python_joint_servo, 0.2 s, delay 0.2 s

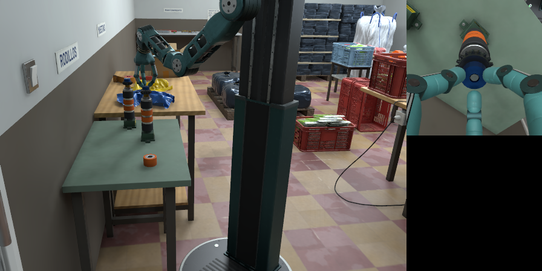R joints 91 43 77 -16 -83 -158, 42 -567 283, 0 0 -100, 43 90 0, 25, tips 0 -21 153, 18 10 152, -18 10 152. Torso joints 766. Base. Camera 1015 725 636, -68 -64 -36, -69 73 2
arm.servo_j([1.585, 0.748, 1.342, -0.277, -1.442, -2.766])
arm.gripper.move(0.025)
arm.move_thumb(0.000, -0.021, 0.153)
arm.move_index(0.018, 0.010, 0.152)
arm.move_middle(-0.018, 0.010, 0.152)
torso.move(0.766)
base.move(0.000, 0.000, 0.000)

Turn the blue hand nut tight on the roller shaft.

arm.servo_j([1.545, 0.796, 1.195, -0.504, -1.499, -2.382])
arm.move_thumb(0.000, -0.021, 0.152)
arm.move_index(0.018, 0.011, 0.152)
arm.move_middle(-0.018, 0.011, 0.152)
base.move(0.000, 0.000, -0.001)
